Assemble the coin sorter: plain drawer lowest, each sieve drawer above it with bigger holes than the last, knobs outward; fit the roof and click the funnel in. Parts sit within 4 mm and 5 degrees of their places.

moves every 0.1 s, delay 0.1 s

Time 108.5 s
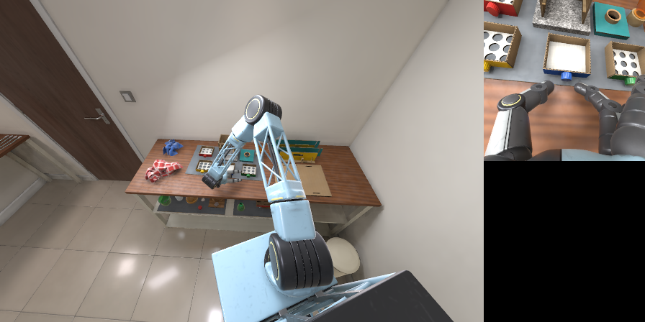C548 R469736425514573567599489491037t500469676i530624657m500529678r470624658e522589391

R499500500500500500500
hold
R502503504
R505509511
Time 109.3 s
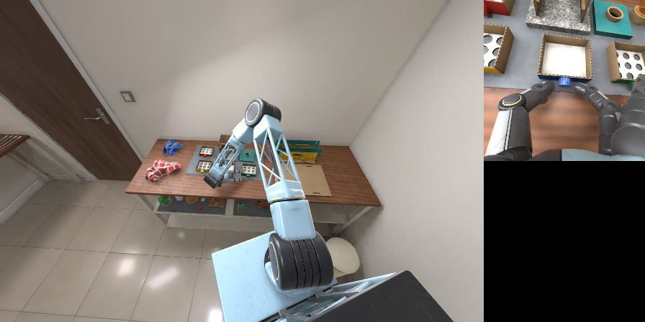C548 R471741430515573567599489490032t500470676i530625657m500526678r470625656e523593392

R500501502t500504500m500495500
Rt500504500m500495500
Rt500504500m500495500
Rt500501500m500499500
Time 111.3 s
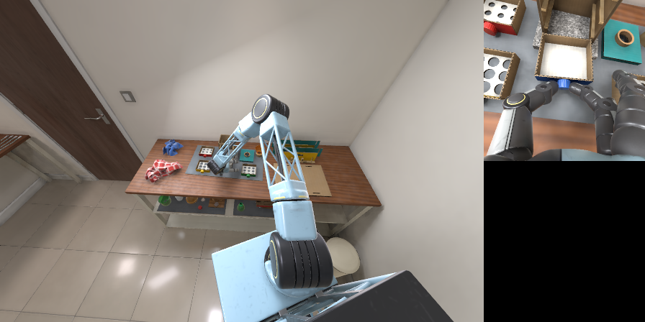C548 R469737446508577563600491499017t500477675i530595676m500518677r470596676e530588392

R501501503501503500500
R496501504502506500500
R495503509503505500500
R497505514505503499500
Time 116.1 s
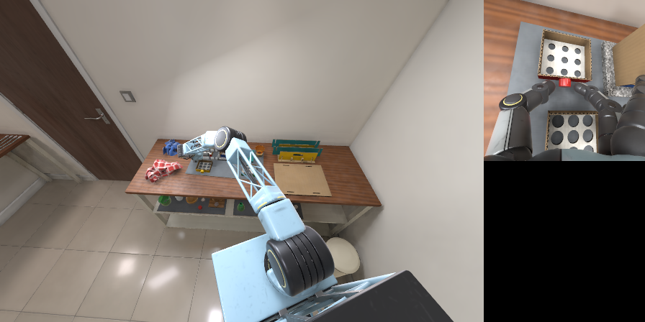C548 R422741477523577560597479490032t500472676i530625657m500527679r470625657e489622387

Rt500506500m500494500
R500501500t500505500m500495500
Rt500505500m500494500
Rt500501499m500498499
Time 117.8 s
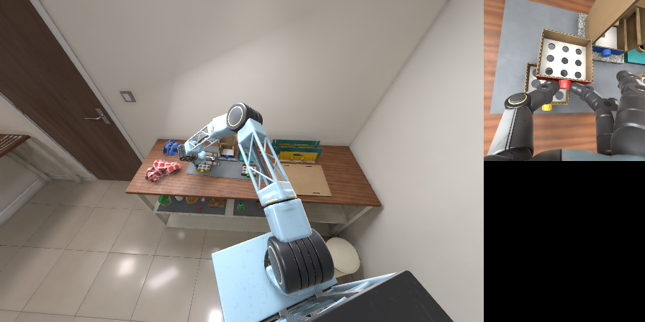C548 R435726448522583551598480490017t500479675i530600674m500519677r470600674e506594389

R551494480494502500500t500527487m500460478r500497501
R551494489494502500500r500496502
R546495498494502500500
R531497510494501500500
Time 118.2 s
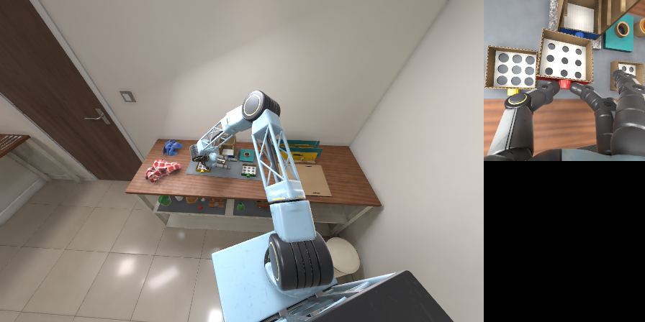C548 R456723440523587544597480489016t500480675i530595676m500519677r470597675e522583389

R515498517495501500500t500524489i500499500m500463481r500498501
R505499513t500522491m500466484
R501500505t500516494i500496501m500474489r500496501
Rt500512496m500481493r500497501
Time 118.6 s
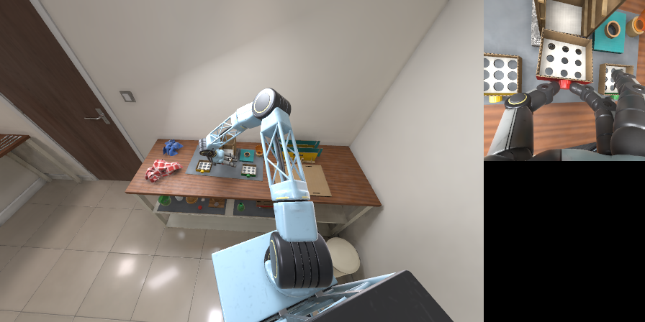C548 R465723444523590538597480489016t500480675i530594677m500519677r470595677e530582389

Ri500499500r500499500
R501500501i500502500r500501499
R501499505
R501499510501499500500
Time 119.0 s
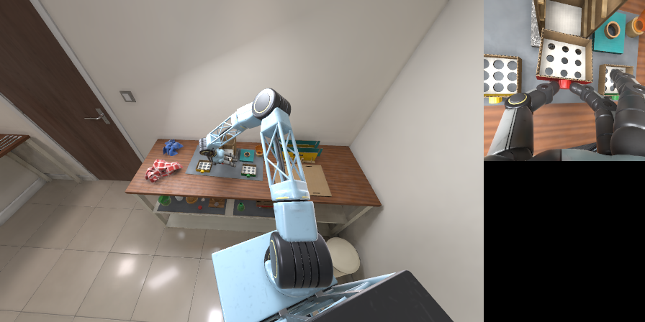C548 R465723445523590538597480489017t500479675i530592677m500520678r470592677e530582390

R500500509501498500500i500501499r500502500
R498500505501498500500
R501499502500496500500e506501501
R505498501500494500500
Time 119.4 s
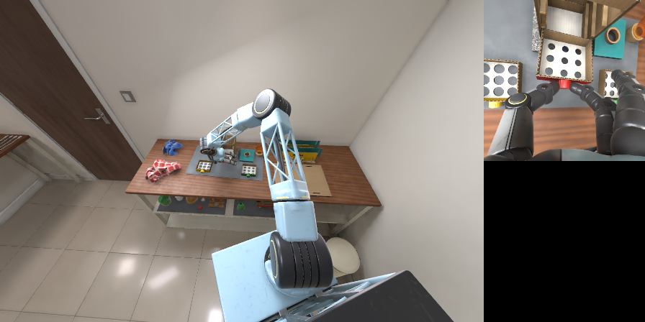C548 R465722448522589539597480491017t500479675i530594677m500520678r470594677e530583390

R507497501501495500500
R504496500503498500500
R501503500507500499500
R500512501511501499500
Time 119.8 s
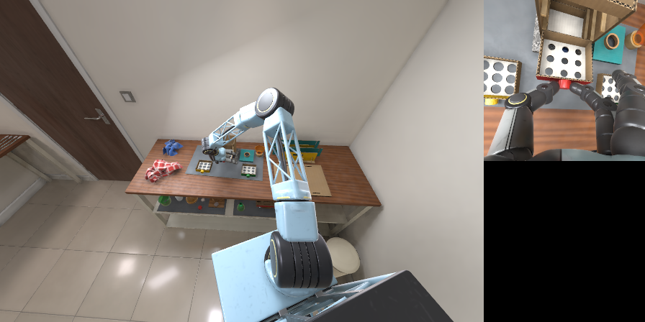C548 R467721449520589542598480496017t500479676i530594676m500520678r470594677e533581389

R500519505515500498500t500514494m500479491
R501520509515500498500
R500513507510500499500t500517493m500475489r500500499
Rt500519492m500470486
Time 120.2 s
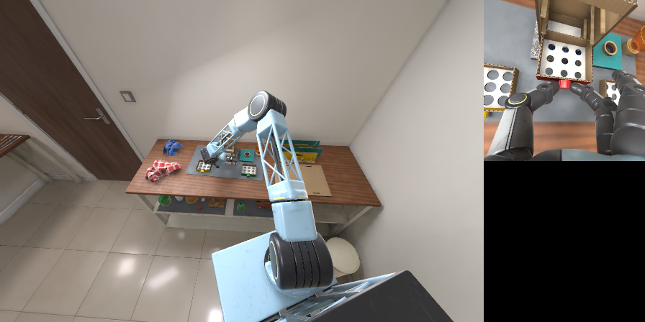C548 R467728452522579558597478492017t500479675i530594676m500520678r470594677e525585390

Ri500499501m500472487
Rt500513495i500498501m500480492r500498501
R500500501t500512496m500481493r500499501
R501499507i500499500
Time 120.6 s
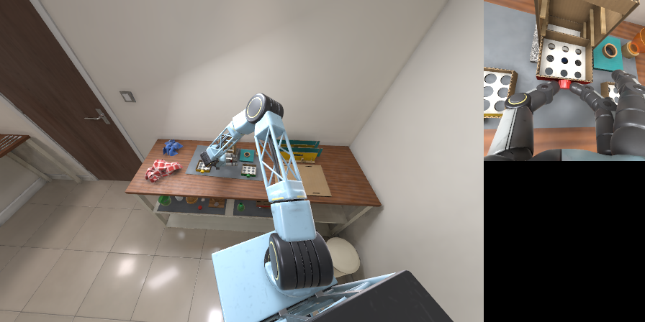C548 R467729452522576560597479491017t500479675i530594677m500520678r470594676e524587391

R502499515i500501500r500501500
R504500524
R504500530499500500500
R504499531
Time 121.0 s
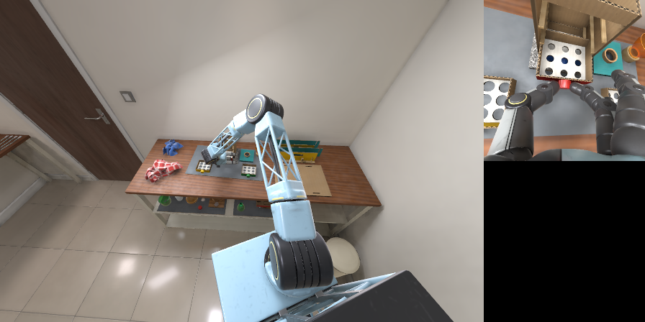C548 R468729458522577560597478491017t500479676i530594677m500520678r470594677e524588391

R504499528t500511496m500484494
R503500522t500504499m500494498
R502500515t500499500m500501500
R501499507
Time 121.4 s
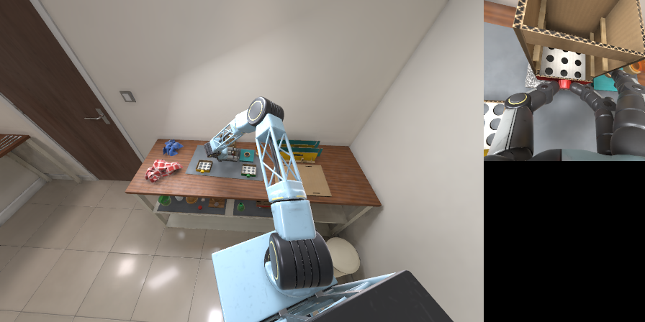C548 R469729470522577559597478491018t500479676i530594677m500520678r470594677e525591392

R500499502t500499500
R500500501t500499500m500500499
Rt500497500m500502500
Rt500492500i500510495m500507500r500510495
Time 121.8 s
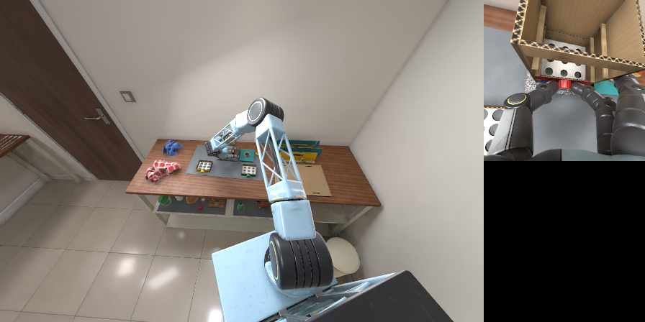C548 R469729472522577560597478491021t500477676i530594677m500522678r470594677e525592393

Rt500490499i500517491m500507500r500519490
Rt500490500i500523486r500520489
Rt500495500i500519487r500516489
R500498493t500499500i500512490r500509493
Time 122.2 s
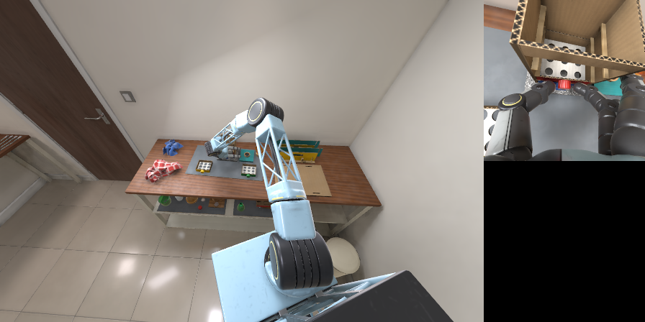C548 R469729472522577560597479491036t500469675i530610669m500528678r470611668e525592392

R499495483t500502500i500508494e503493498
R504495470500500501500
R514498461i500503497r500505496
R526502458500501502500r500505496
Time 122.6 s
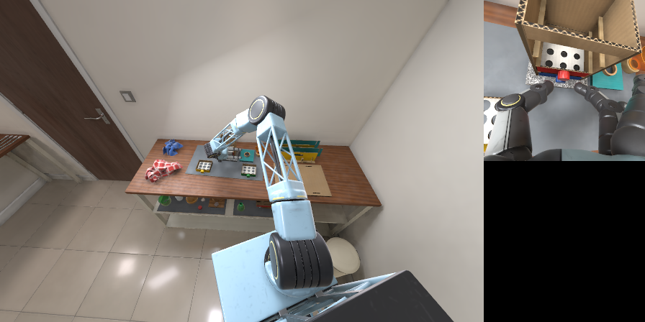C548 R470727465522577560597479491037t500468676i530623658m500529678r470617664e527589392

R534506460500501503500i500501499r500505496
R539509462500500503500r500505495
R540509463500500503500e532493498
R540509462500501503500r500504496e533496498
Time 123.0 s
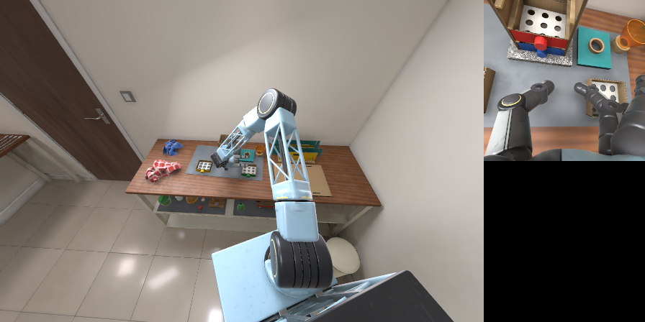C548 R484729448519577561598483491037t500469676i530624657m500529678r470621660e536581390

R540509462r500503497e532497498
R539509463499500502500r500503497e531498497
R538509464500500503500
R533508470500501503500r500503497
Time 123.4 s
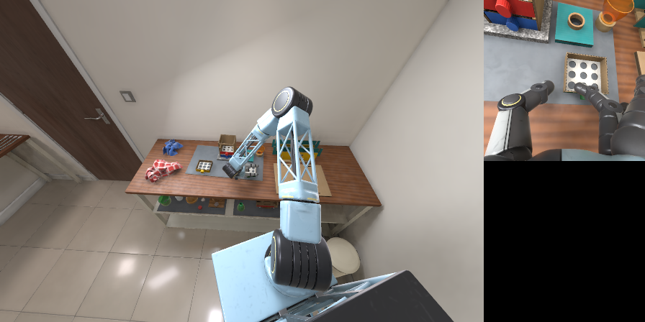C548 R499732434517578561599486490037t500469676i530624657m500529678r470620661e551580389

R524506478r500503497
R513503487r500503497
R505501494500500500500r500503497
Rr500504497
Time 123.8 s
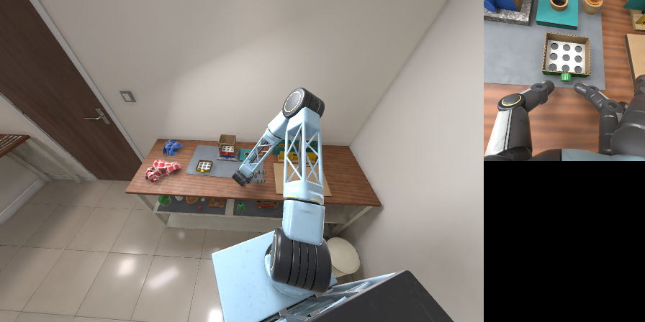C548 R512735423514578561599490490037t500469676i530624657m500529678r470617663e559581388

hold
hold
R501505504r500505496
R503512510r500505495
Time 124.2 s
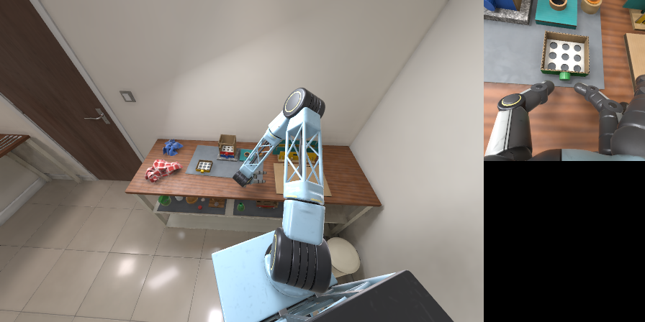C548 R512735422514578561599490490037t500469676i530624657m500529678r470620662e560581388

R504516513t500503500m500497500
R503514512t500504500m500495500
R502509508t500504500
R501505504t500504500m500495500
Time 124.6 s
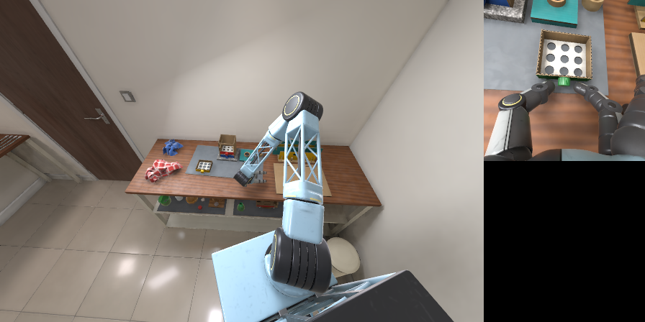C548 R513741427515578561599489490032t500471676i530624657m500527678r470624657e560586390

Rt500504500m500495500
Rt500504500
R500500500t500504500m500495500
Rt500499500m500499500
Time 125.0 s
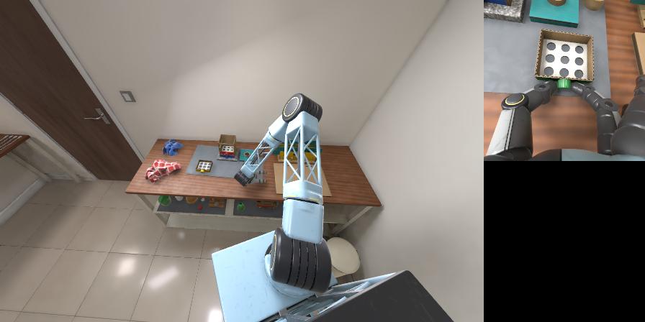C548 R514742428514578561599490490023t500475676i530624657m500521678r470625657e560587390

Rt500510497i500497503m500484494r500497503
R500494500t500520492i500494505m500469485r500494505
R500484500t500527488i500493506m500460478r500493506
R494473501499500500500i500492506m500462479r500492506e499474490
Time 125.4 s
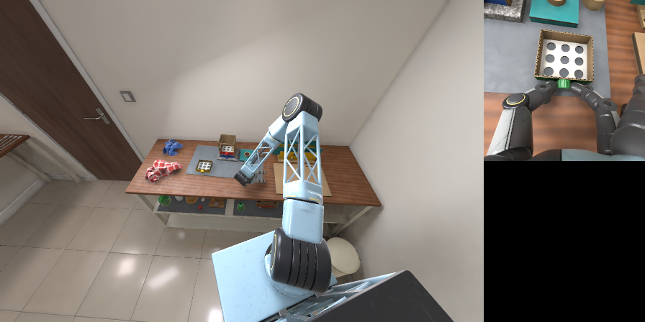C548 R514742428514578561599490490018t500477675i530622659m500519677r470622659e560586390

R483466503497499500500t500527488i500492506m500461479r500492506e491466487
R469467506496498500500i500492506r500492506e480467488
R458474509494498500500i500492505r500492505e472475492
R452480510493498500500i500492505r500492505e468481494
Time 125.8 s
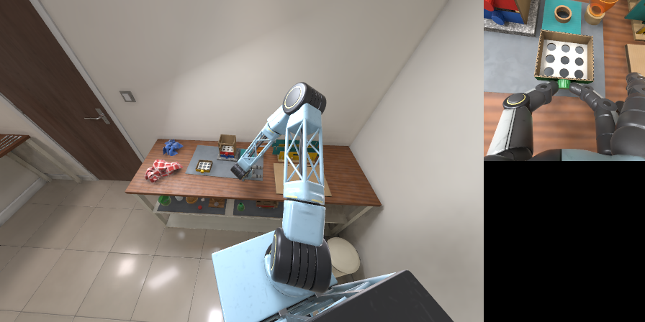C548 R506729429513580558599490492017t500478675i530613666m500518677r470613666e557574385

R451481511493498500500i500492505r500492505e469486495
R451481509494498501500i500492505r500492505
R452481510494498501500i500492504r500492504
R456483514493498500500i500493503r500493503
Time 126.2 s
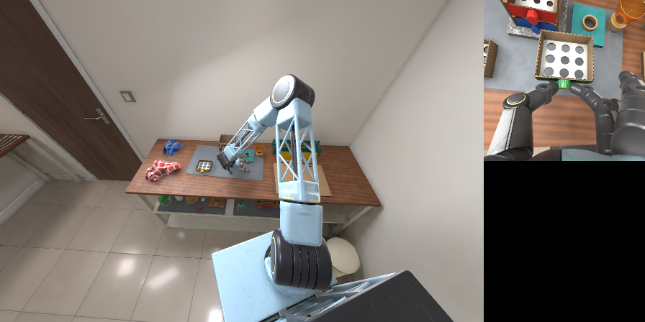C548 R486721433512586550599489495017t500478675i530603672m500518677r470603672e544567383

R461484520493498500500e485502501
R474488524495499501500i500497502r500496502e497507504
R490494524496499501500
R500498517
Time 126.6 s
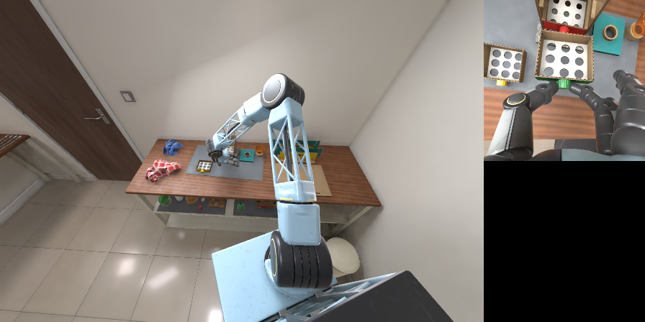C548 R470715439511590543599489498017t500478675i530596675m500518677r470597675e537567383

R501498508
hold
hold
R500500501
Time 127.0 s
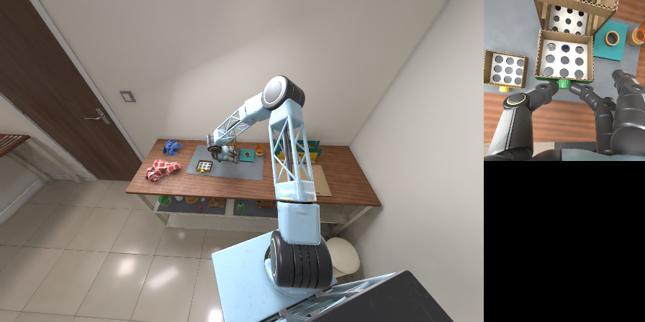C548 R469714445510591540599490499017t500478675i530595677m500518677r470594676e538569384

R501500506500499502500
R502500510501499503500
R504500508501500502500
R503500503500502501500
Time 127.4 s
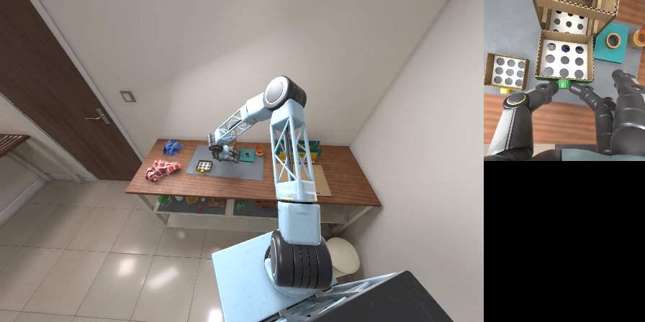C548 R469714447507591541600492500017t500478675i530595677m500518677r470594677e539569384

R499499502500504500500
R495499503500506500500
R494497503501505500500
R496497501503502499500
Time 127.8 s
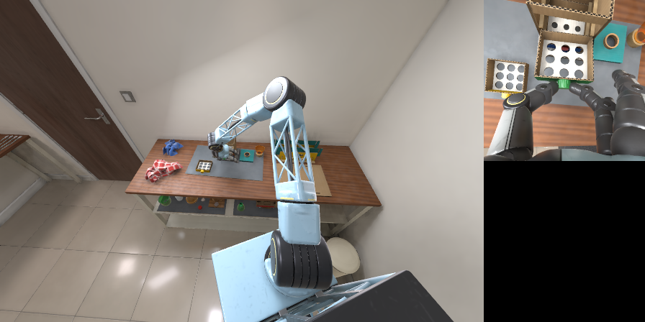C548 R469714448509591541600493495017t500478675i530595677m500518677r470594677e538570385

R499503501507500499500
R501512502512500498500
R501518506515500498500
R501519509515500499500
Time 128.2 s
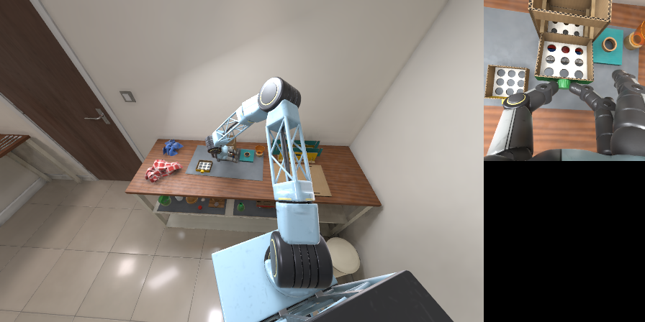C548 R468715449511586549599492492017t500478675i530595677m500518677r470594677e533571384

R500513507510500499500
hold
hold
hold
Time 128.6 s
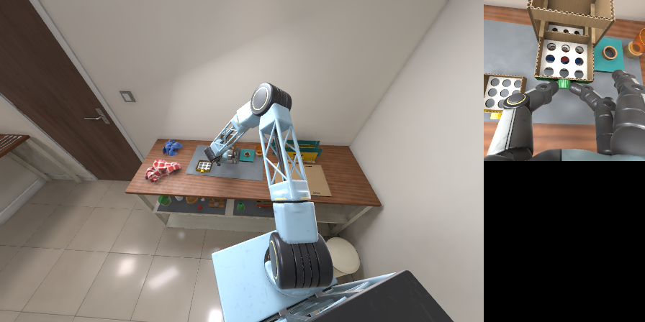C548 R468720453512578561599492491017t500478675i530595677m500518677r470594677e528575386

R501500507
R502500516
R503500524
R504499529500500501500
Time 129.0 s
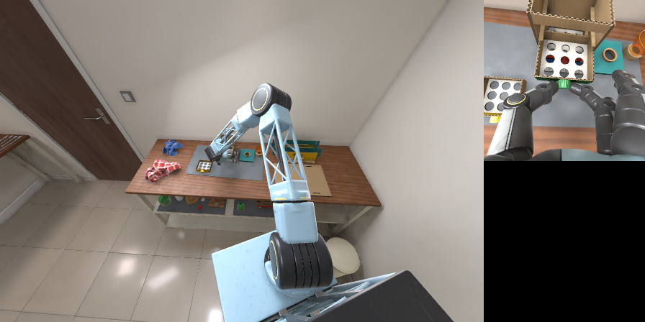C548 R468720456512578561599491491017t500478675i530595677m500518677r470594677e528576387

R503499530
R503500528t500521491m500470486
R502500522t500507498m500489497
R502500514t500499500m500500501
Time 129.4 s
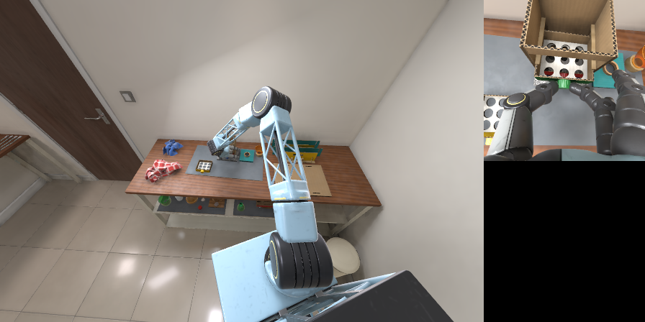C548 R469720468512578561599492491017t500478675i530595677m500518677r470594677e529580388

R501499507m500500499
R501499503t500499499m500500499
R501500501m500500499
Rt500498500m500502500
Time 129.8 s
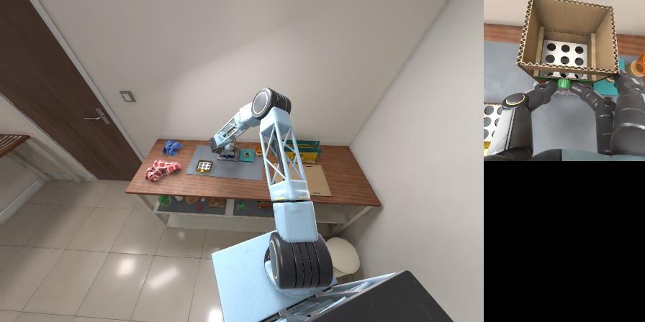C548 R470720472512578561599492491022t500475675i530595677m500521678r470594677e529581389

R500500500t500493500i500510495m500508500r500510495
Rt500491500i500517491m500509500r500517491
Rt500494500i500517490m500506500r500517491
R499499497t500498501i500513491r500516489
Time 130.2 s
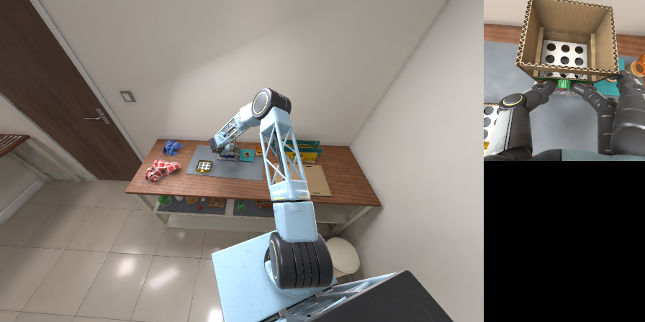C548 R470720472512578561599492491033t500470675i530604672m500527678r470603673e529581389

R498497488t500501501r500514490
R494496477i500507494r500511491
R484499468t500501500r500507494e492494497
R473505464i500507494e483500498
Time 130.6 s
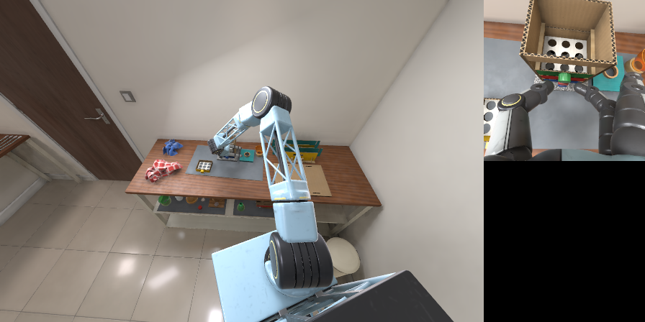C548 R469719467512578561599492491037t500468676i530612667m500529678r470621660e529578388

R464512467499500499500r500502498e473509500
R459515470e468515501
R458516472500501499500e466518501
R458517472500501499500
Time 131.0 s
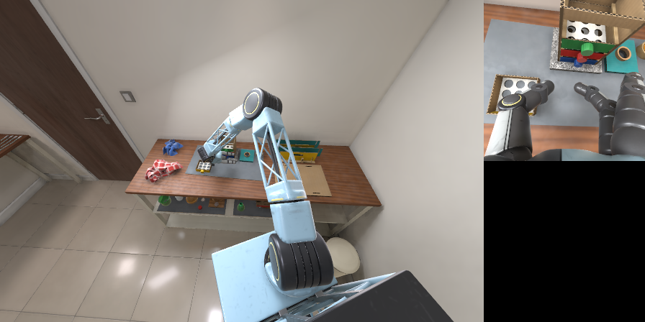C548 R457723454512579561599492491037t500469676i530613667m500529678r470624657e519581388

R457517472
R457516472
R459515473500500499500
R463515475
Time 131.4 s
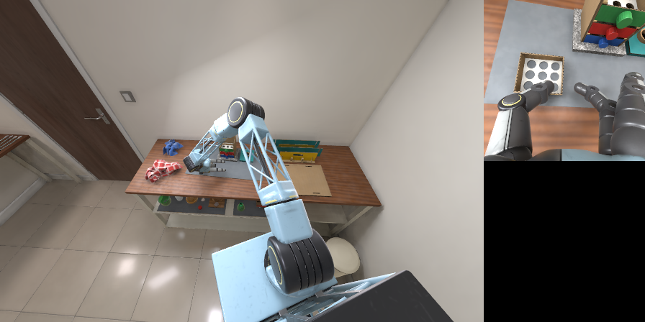C548 R439730442513578561599491490037t500469676i530613666m500529678r470625657e504589386

R471511481
R482507487
R492503494
R498501498499500500500
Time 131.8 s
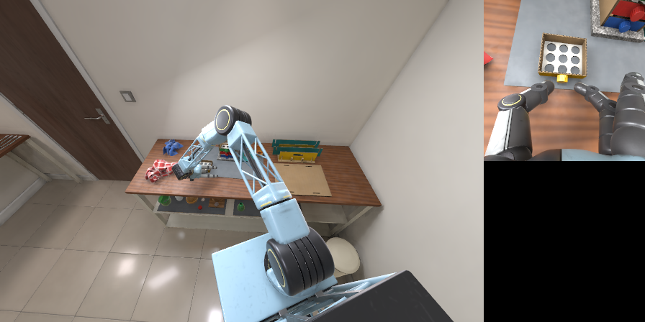C548 R424736432514578561599489490037t500469676i530613666m500529678r470625657e493595384

R500500500
hold
R501502502
R502509507
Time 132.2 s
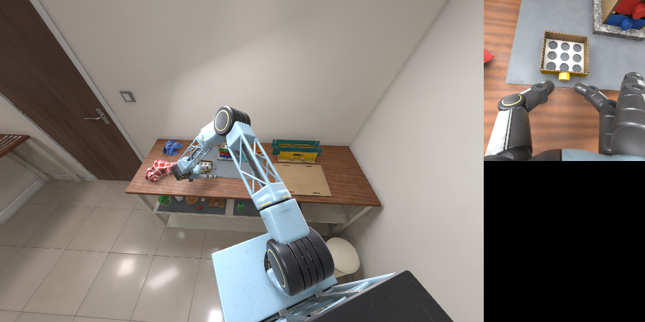C548 R424736431514579560599489490037t500469676i530613666m500529678r470625657e492596384

R503515511t500503500i500511490m500499501
R503515512t500505500m500496501
R502511510t500505500m500496500
R502507506t500505500m500494500
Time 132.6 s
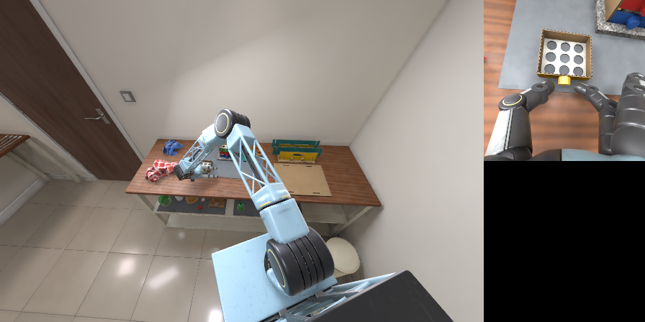C548 R425741435515579560599489490034t500471676i530617664m500528678r470625657e492600385

Rt500505500m500494500
Rt500505500m500495500
Rt500505500m500494500
Rt500502500m500496499
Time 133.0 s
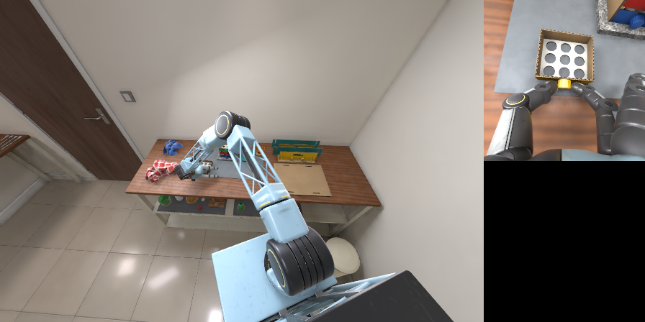C548 R425743437514579560599490490023t500476676i530619662m500522678r470625657e492602386

Rt500512496i500503497m500480492r500496504
R501498500t500522490i500499500m500466482r500493506
R501489500t500528486i500496503m500459477r500493506
R502477500t500524489i500495504m500465482r500492506e509485500
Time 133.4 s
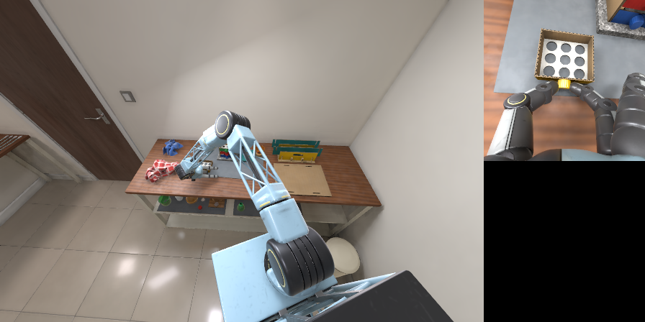C548 R425742437514579560599489490018t500478676i530615665m500519677r470620661e492601386

R510466500499501500500t500519492i500495504m500472487r500492506e518474500
R521461501497502500500t500514495i500495503m500479492r500492506
R533463500495502501500t500516494i500497502m500476490r500492505
R541468499493502501500t500519493m500471487r500492505
